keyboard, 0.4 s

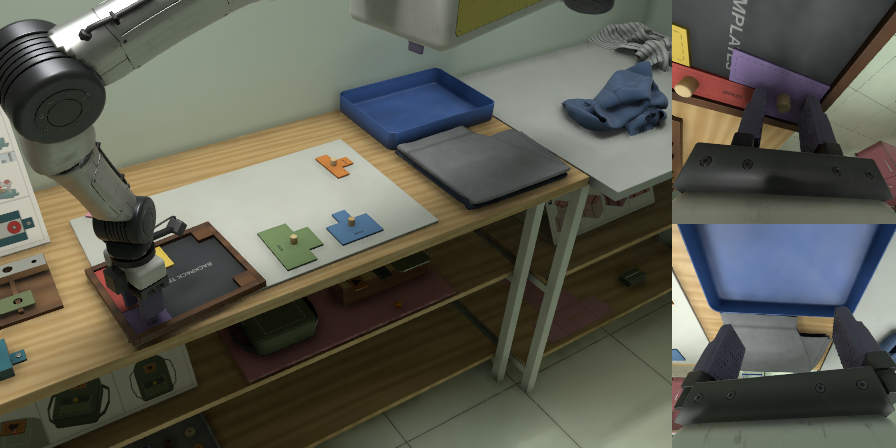R 226 615 1527, 0 100 0, 71 0 70, 94. L -311 782 817, 0 100 0, 75 0 -66, 36. Base. Camera 826, 0 60 80, 100 -1 0

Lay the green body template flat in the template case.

L> d30 r23 w24
